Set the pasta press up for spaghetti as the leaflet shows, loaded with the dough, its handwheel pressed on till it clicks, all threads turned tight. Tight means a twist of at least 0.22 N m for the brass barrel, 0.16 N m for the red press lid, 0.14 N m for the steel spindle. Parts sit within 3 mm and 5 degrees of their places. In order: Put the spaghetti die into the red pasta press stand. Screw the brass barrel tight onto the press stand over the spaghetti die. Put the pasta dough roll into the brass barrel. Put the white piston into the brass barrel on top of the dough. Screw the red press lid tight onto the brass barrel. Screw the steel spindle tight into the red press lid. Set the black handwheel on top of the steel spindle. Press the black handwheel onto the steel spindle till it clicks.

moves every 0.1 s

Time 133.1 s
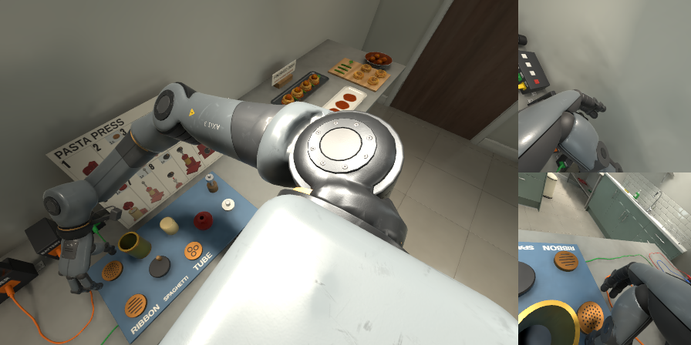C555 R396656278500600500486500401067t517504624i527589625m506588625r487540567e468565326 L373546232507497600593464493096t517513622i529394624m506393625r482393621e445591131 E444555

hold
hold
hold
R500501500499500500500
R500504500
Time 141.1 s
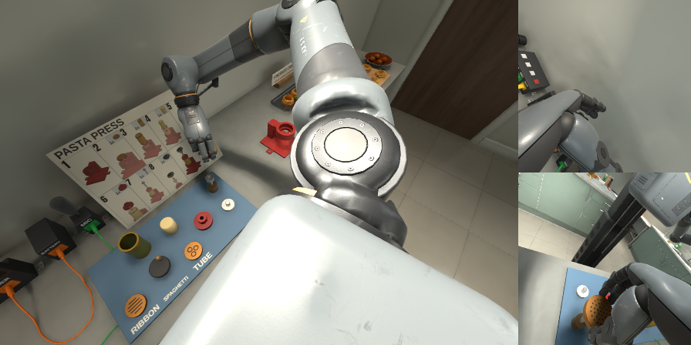C555 R464624358500600499533499406046t516512623i526576624m506574624r487542557e522537354 L373546232507497600593464493096t517513622i529394624m506393625r482393621e445591131 E444555

R541505535501495500500
R542505534500494500500
R542506533500494499500
R542508532501495499500
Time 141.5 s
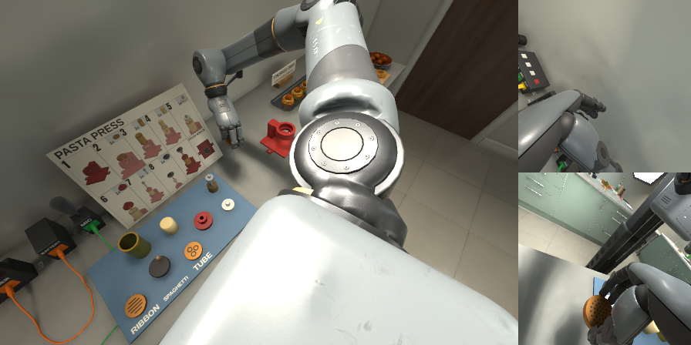C555 R482627373500600499541499409046t516512623i526576624m506574624r487542557e530537354 L373546232507497600593464493096t517513622i529394624m506393625r482393621e445591131 E444555

R542508531501495500500
R543508530500495500500
R544508530500495500500e508502499
R543510529501495500500e505503500
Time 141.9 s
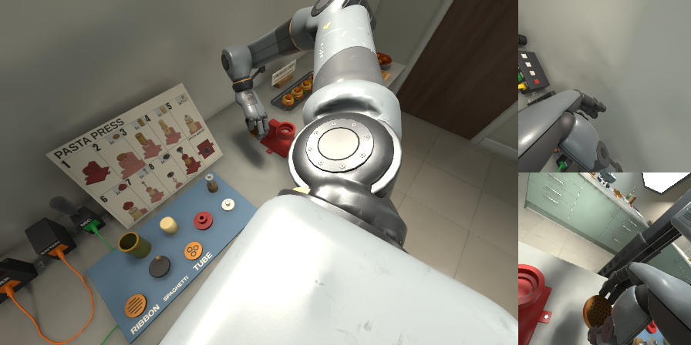C555 R502631386500600499548499412046t516512623i526576624m506574624r487542557e535538354 L373546232507497600593464493096t517513622i529394623m506393625r482393621e445591131 E444555

R543510529501495500500e504504500
R542511527501495499500e504508500
R539511524501496499500e503510500
R533510520501496500500e501510501
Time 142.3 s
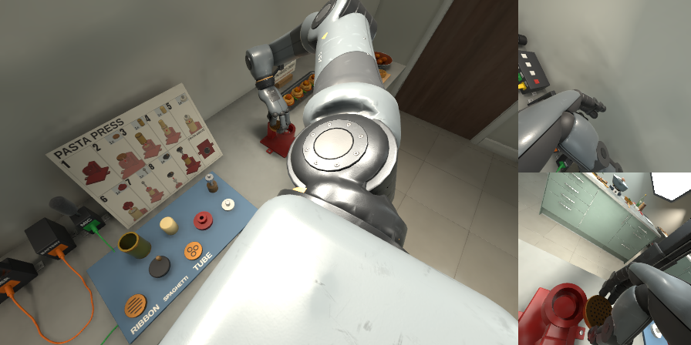C555 R518635397500600499553499415046t516512623i526576624m506574624r487542557e536542354 L373546232507497600593464493096t517513622i529394623m506393625r482393621e445591131 E444555

R525509516501497500500e499509501
R516506510500498500500
hold
R501500500
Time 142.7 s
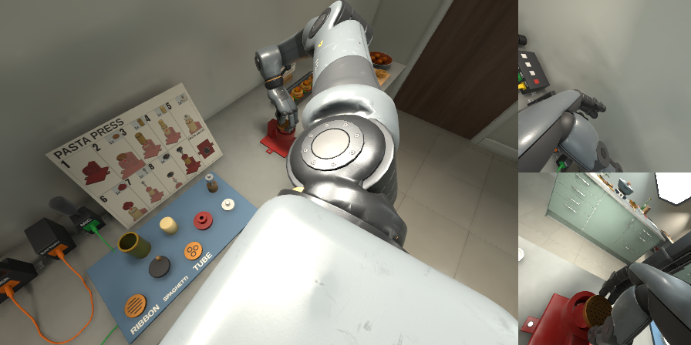C555 R526638401500600499556499417046t516512623i526576624m506574624r487542557e536545354 L373546232507497600593464493096t517513622i529394623m506393625r482393621e445591131 E444555

R499500499501500499500
hold
R500499500
R501500500
